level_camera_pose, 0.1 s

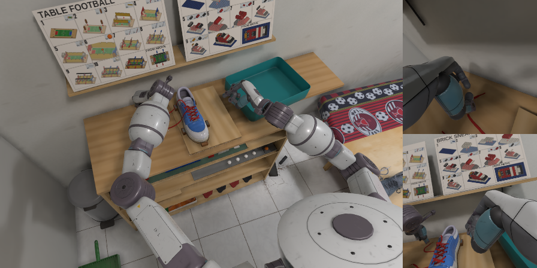R 110 834 739, -78 58 25, 0 -41 91, 0, tips 30 54 100, 26 60 154, 8 54 93. L -277 1008 817, -1 99 17, 97 6 -25, 3, tips 24 -41 133, 27 -75 135, 9 -54 93. Base. Camera 1826, 0 84 54, 100 0 0
R528708435422558525500459591000t500500500i500500500m500500500 L431752454499599517597506475003t500500500i500500500m500500500 B500500500

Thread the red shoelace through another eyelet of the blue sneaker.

R528708435422557525500459591000t500501500m500501499 L430752456497598518598506480003t500499500i500501500
